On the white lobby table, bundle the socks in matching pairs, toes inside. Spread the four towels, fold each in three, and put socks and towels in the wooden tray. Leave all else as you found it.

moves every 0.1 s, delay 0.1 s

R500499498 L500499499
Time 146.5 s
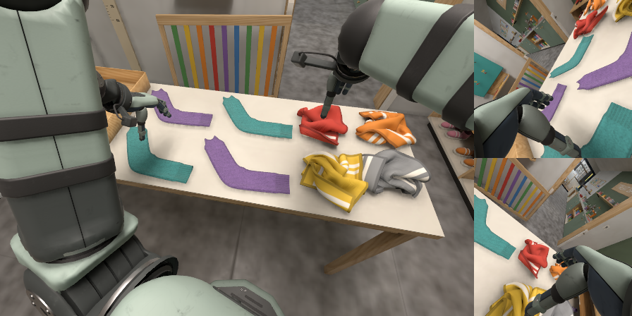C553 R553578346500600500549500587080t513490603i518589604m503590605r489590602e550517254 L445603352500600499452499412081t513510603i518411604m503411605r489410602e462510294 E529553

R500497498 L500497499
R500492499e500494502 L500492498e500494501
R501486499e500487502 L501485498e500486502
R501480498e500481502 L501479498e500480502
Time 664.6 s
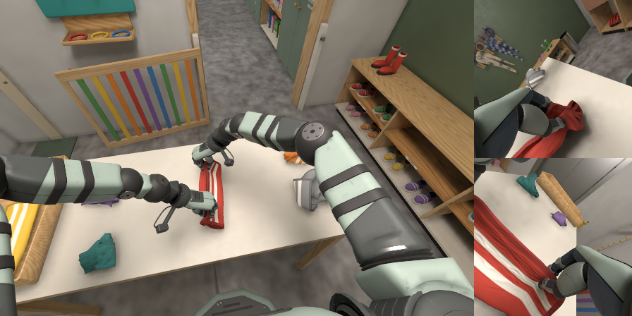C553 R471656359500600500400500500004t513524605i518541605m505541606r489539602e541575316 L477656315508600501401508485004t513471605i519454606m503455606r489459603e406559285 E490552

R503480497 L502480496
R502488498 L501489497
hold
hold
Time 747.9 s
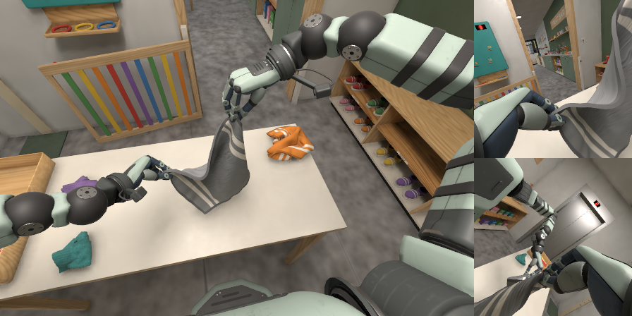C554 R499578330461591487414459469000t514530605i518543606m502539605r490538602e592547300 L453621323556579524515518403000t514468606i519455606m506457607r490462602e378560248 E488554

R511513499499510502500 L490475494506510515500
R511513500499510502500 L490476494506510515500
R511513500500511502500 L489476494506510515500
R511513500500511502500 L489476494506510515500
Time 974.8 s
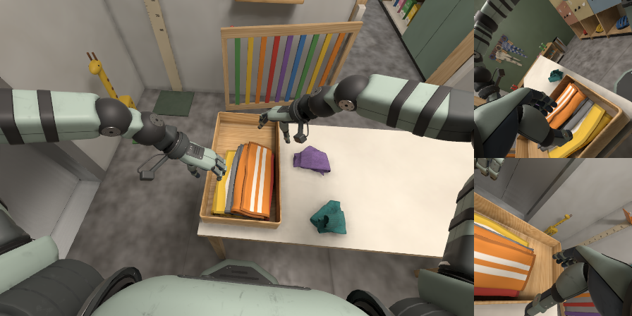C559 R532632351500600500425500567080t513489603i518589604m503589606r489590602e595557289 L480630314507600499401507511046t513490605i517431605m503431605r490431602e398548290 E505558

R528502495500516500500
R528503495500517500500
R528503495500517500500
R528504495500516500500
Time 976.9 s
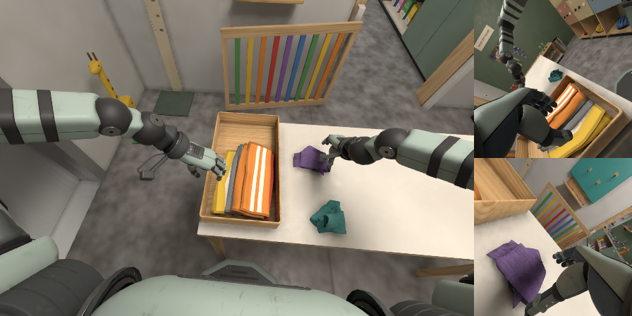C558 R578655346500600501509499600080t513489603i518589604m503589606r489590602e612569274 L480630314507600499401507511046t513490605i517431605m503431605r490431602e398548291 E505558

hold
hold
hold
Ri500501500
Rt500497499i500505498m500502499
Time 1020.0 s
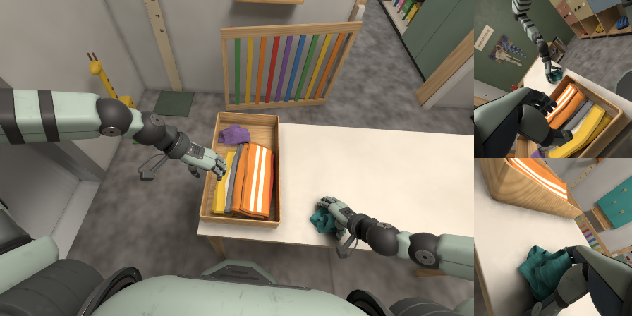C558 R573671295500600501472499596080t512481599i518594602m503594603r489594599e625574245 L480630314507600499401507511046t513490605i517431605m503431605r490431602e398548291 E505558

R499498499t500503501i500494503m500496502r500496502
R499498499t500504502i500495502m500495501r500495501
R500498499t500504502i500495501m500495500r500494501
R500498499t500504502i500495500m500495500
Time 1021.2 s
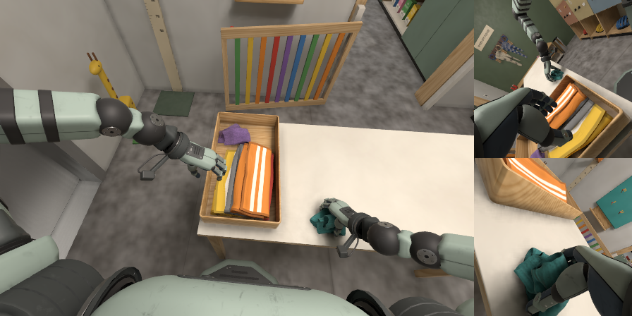C558 R572670295500600501472499596069t513493604i517574605m503575605r490577602e625573244 L480630314507600499401507511046t513490605i517431605m503431605r490431602e398548291 E505558

Ri500495500m500495500r500495500
Rt500505500i500495500m500495500r500495500
Rt500506500i500495500m500495500r500495500
Rt500506500i500495500m500495500r500495500
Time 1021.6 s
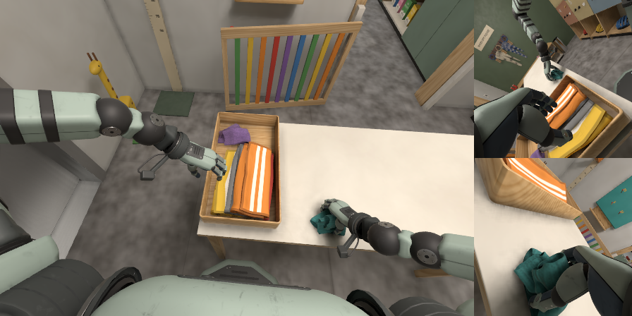C558 R573670295500600501472499596056t513499604i517568605m503569605r490571602e625573244 L480630314507600499401507511046t513490605i517431605m503431605r490431602e398548291 E505558

Rt500506500i500495500m500495500r500495500
Rt500506500i500495500m500495500r500495500
Rt500506500i500495500m500495500r500495500
Rt500506500i500495500m500495500r500495500
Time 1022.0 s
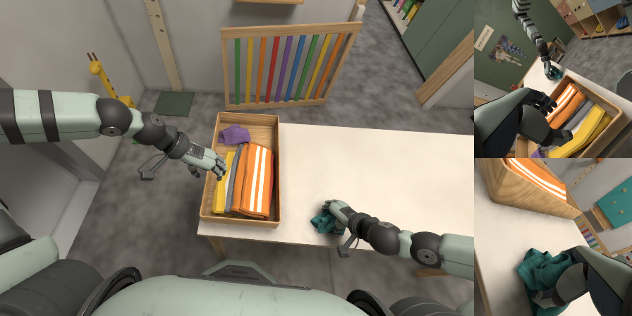C558 R573670295500600501472499596044t513506604i517562605m503563605r490565602e625573244 L480630314507600499401507511046t513490605i517431605m503431605r490431602e398548291 E505558

Rt500506500i500495500m500495500r500495500
Rt500506500i500495500m500495500r500495500
Rt500506500i500495500m500495500r500495500
Rt500506500i500495500m500495500r500495500
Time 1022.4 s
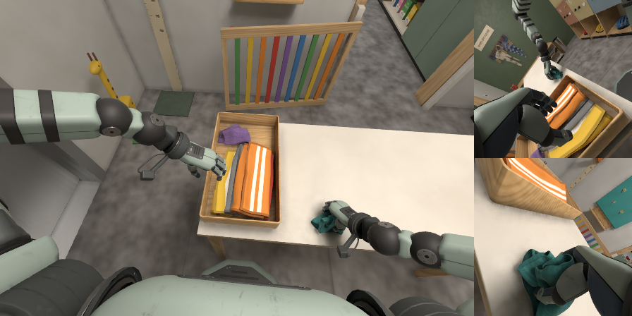C558 R573670295500600501472499596033t513511604i517556605m503558605r490560602e625573244 L480630314507600499401507511046t513490605i517431605m503431605r490431602e398548291 E505558

Rt500506500i500495500m500495500r500495500
Rt500505500i500495500m500495500r500495500
Rt500506500i500494500m500495500r500495500
Rt499506500i500494500m500495500r500495500
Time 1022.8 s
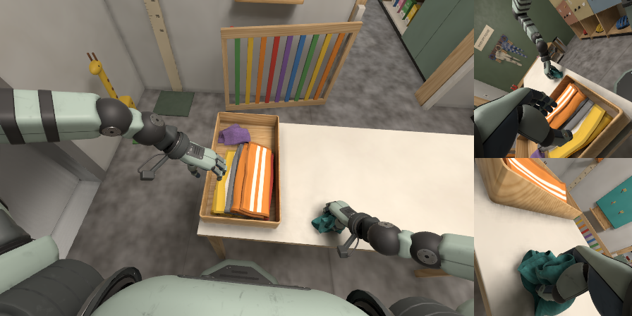C558 R573670295500600501472499596023t513516605i517551606m503552605r490554602e625573244 L480630314507600499401507511046t513490605i517431605m503431605r490431602e398548291 E505558

Rt499506500i500493500m500494500r500495500
Rt500507500i500493500m500494500r500494500
Rt500508499i500492498m500494499r500494500
Rt500506499i500491497m500493499r500494500
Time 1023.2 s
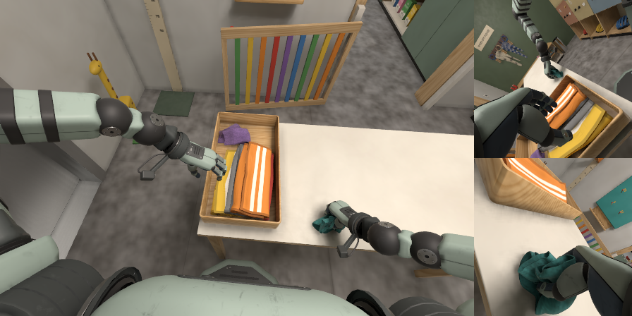C558 R573670295500600501472499596014t513519605i517546607m503547606r490548603e625573244 L480630314507600499401507511046t513490605i517431605m503431605r490431602e398548291 E505558

Rt500503499i500496499m500493499r500494499
Rm500494499r500494499
Rt500508499i500497499m500498499r500494499
Rt500514498i500493498m501498498
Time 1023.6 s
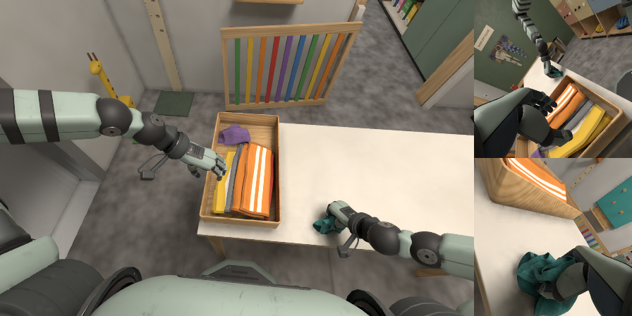C558 R573670295500600501472499596012t513517605i518543606m503542606r489542602e625573244 L480630314507600499401507511046t513490605i517431605m503431605r490431602e398548291 E505558

Rt501518496i499490496m501497497
Rt501519496m501496498
Rt501519495i498491496m500495498
hold
R500499499i499491496
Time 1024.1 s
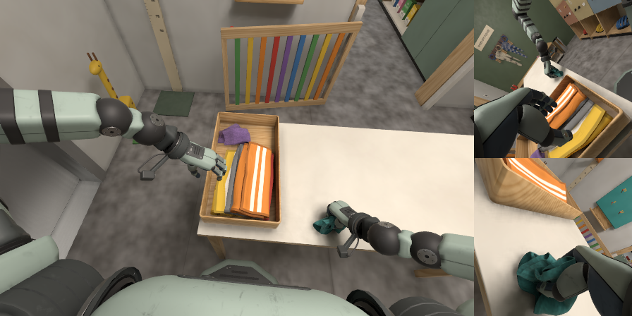C558 R573670295500600501472499596009t513519605i517541605m504542605r489540603e625573244 L480630314507600499401507511046t513490605i517431605m503431605r490431602e398548291 E505558

R500496499
R500493499
R500492499
R500491499
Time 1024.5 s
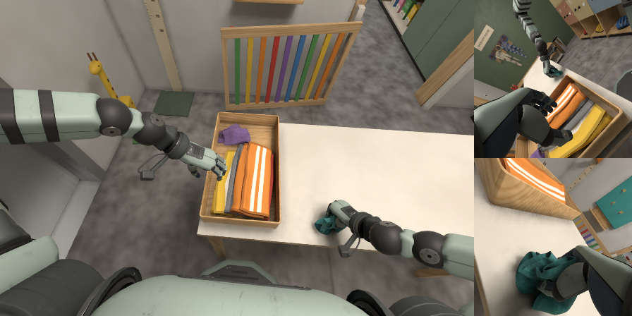C558 R573668295500600501472499596009t513520605i518542605m503542606r489540603e625573242 L480630314507600499401507511046t513490605i517431605m503431605r490431602e398548291 E505558

R499491499e502504484
R499490499e502507483
R500487502e501505486
R499483506e500501493
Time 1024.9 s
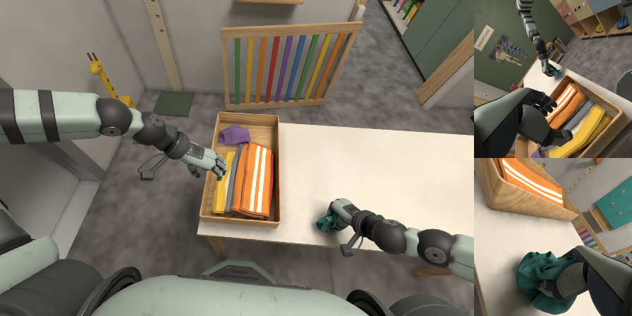C558 R572665296500600501472499596009t513520605i518542605m503542606r489540603e626575235 L480630314507600499401507511046t513490605i517431605m503431605r490431602e398548291 E505558

R499481508e501499497
R499481508e500495502
R499480508499500499500e500491506
R499480507e500488510
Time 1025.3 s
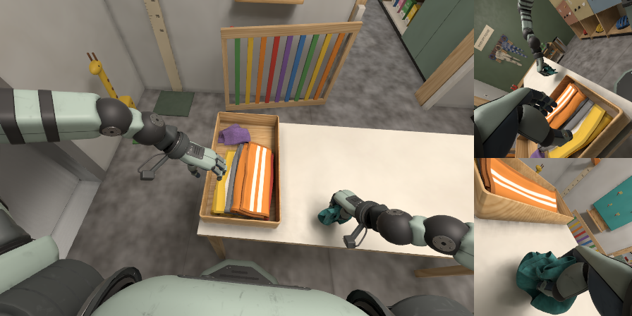C558 R572656300500600501472499596009t513520605i518542605m503542606r489540603e626574233 L480630314507600499401507511046t513490605i517431605m503431605r490431602e398548291 E505558

R498481507e498484511
R499482508
R499488504499499500500
hold
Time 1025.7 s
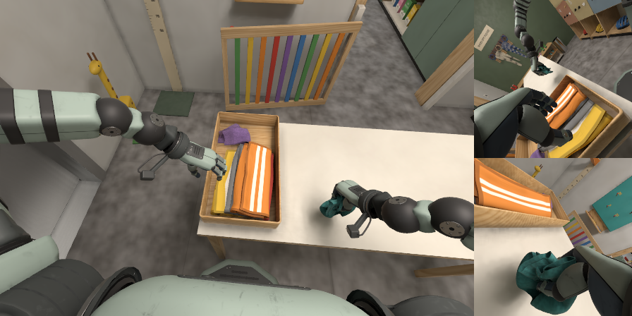C558 R572649303500600500472500596009t513520605i518542605m503542606r489540603e626570236 L480630314507600499401507511046t513490605i517431605m503431605r490431602e398548291 E505558

R500498499500500500500
R500499499
hold
R500499501
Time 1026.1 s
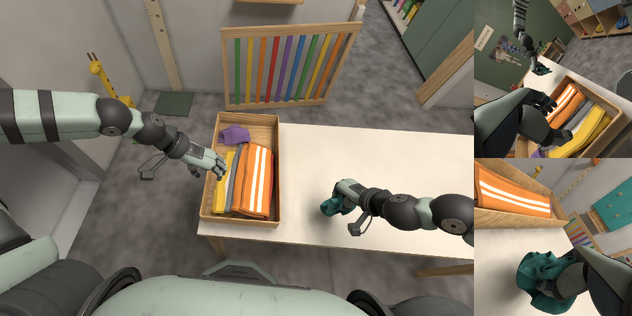C558 R572649303500600500471500596009t513520605i518542605m503542606r489540603e626569237 L480630314507600499401507511046t513490605i517431605m503431605r490431602e398548291 E505558

R498495511
R494491524499501500500
R491489531
R490488533499500500500
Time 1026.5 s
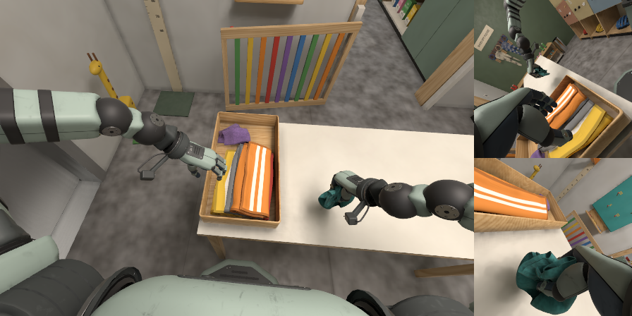C558 R570646312500600499472501596009t513520605i518542605m503542606r489540603e622557251 L480630314507600499401507511046t513490605i517431605m503431605r490431602e398548291 E505558

R491487532499500500500
R492487531
R492487531499501499500
R492488532
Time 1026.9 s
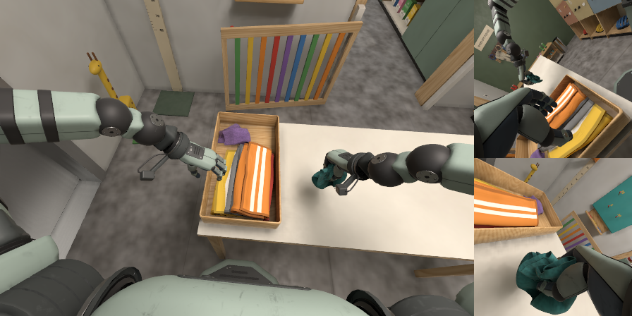C558 R567642324500600498472502596009t513520605i518542605m503542606r489540603e616550261 L480630314507600499401507511046t513490605i517431605m503431605r490431602e398548291 E505558

R487491533499501500500
R482496532499500500500
R479498533499500499500e473498532
R480498533499501499500e473502530
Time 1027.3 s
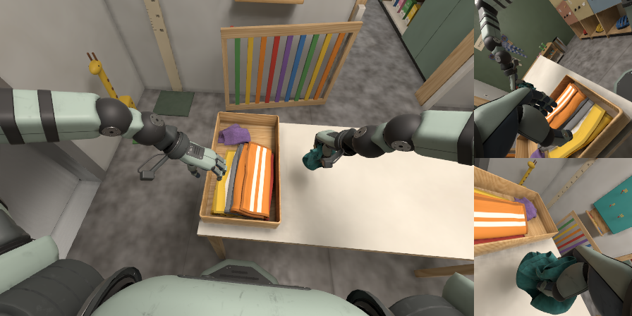C558 R561639338501600496473504596009t513520605i518542605m503542606r489540602e606545273 L480630314507600499401507511046t513490605i517431605m503431605r490431602e398548291 E505558

R480498532499501500500
R479498531499500500500
R479498532499500500500
R479498532499501499500
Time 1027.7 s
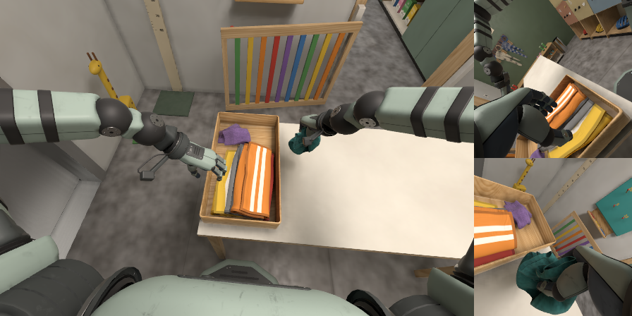C559 R553638352502600494474507596009t513520605i518542605m503542606r489540602e594546285 L480630314507600499401507511046t513490605i517431605m503431605r490431602e398548291 E505558

R479498533499501499500
R479499532
R479502523499500500500
R479505513
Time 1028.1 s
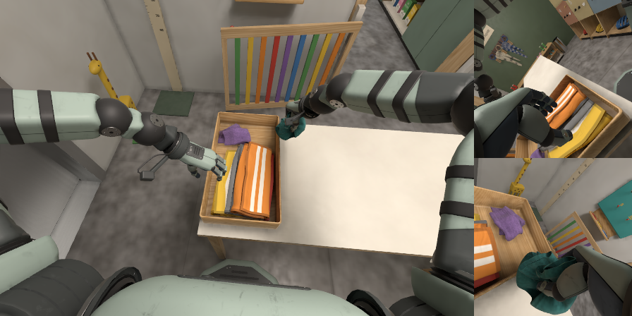C559 R543638367502600491475509596009t513520605i518542605m503542606r489540602e578550295 L480630314507600499401507511046t513490605i517431605m503431605r490431602e399548290 E505558

R479506508
R478506507500500500500
R478506507
R478506508
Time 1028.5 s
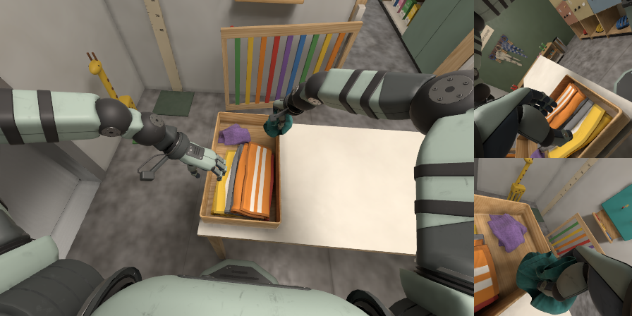C559 R534641371502600491475510596009t513520605i518542605m503542606r489540602e571552299 L480630314507600499401507511046t513490605i517431605m503431605r490431602e398548290 E505558

R478507507499500500500
R479507507
R487511504
R496515501
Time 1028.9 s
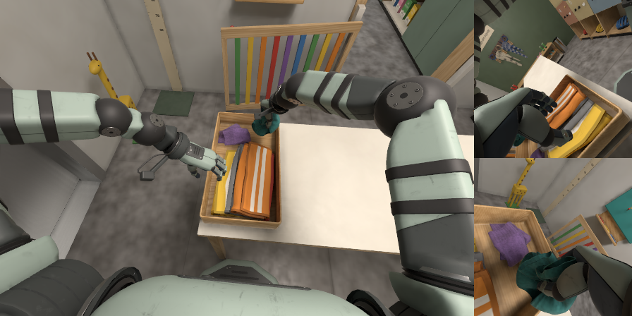C559 R525645374503599490475511596009t513520605i518542605m503542606r489540602e561558302 L480630314507600499401507511046t513490605i517431605m503431605r490431602e399548290 E505558

R501518498
R502517498
R501517499
R500518499
